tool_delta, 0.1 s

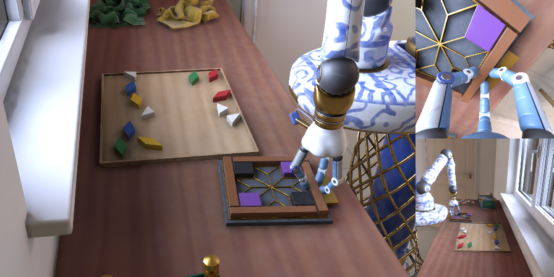R 246 635 821, -1 100 0, 100 1 7, 22, tips 0 -22 146, 15 9 145, -16 9 145. Base. Camera 667, 1 54 84, 100 -3 0

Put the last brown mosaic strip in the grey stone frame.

R500500499500500500485t500505498i497495498m502497499 B500500500
